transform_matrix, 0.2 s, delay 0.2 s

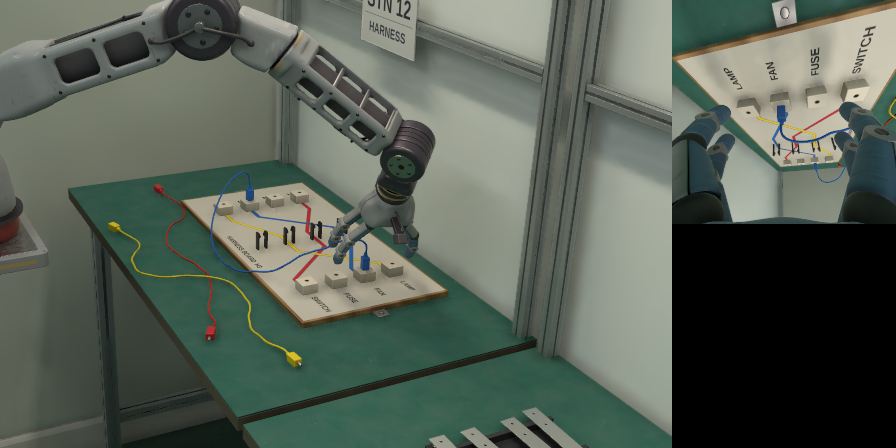R 897 -221 98, 7 48 -88, -98 19 2, 116, tips 18 -65 147, 18 68 147, -18 67 147, -18 -68 147. Base. Camera 54 -1577 817, 45 80 -39, 88 -48 4
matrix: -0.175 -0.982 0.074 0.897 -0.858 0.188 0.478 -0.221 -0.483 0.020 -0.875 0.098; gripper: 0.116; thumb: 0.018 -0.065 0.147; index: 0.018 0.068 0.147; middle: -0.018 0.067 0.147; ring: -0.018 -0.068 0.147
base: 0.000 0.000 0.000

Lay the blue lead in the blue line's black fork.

matrix: -0.401 -0.906 0.133 0.872 -0.773 0.413 0.483 -0.207 -0.492 0.091 -0.866 0.116; gripper: 0.092; thumb: 0.018 -0.055 0.147; index: 0.018 0.051 0.147; middle: -0.018 0.050 0.147; ring: -0.018 -0.051 0.147
